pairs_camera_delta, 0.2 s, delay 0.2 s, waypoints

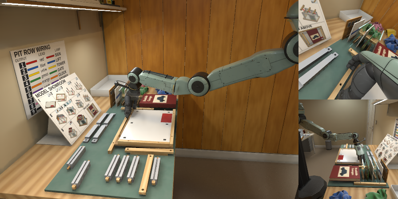R -130 85 1288, -13 99 8, -7 -9 99, 80, tips 19 7 148, 31 106 150, 8 107 150, -14 49 79. Base. Camera 581, -3 -93 -36

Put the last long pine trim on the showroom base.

position x=-7 y=+15 z=-41 rotation rx=-0.6 ry=-0.7 rz=-0.3 grip=-1 thumb thumb_x=+0 thumb_y=+0 thumb_z=+0 index index_x=+0 index_y=+0 index_z=+0 middle middle_x=+0 middle_y=-1 middle_z=+0 ring ring_x=+0 ring_y=+0 ring_z=+0 | base forward=+0 left=+0 turn_left=+0.0
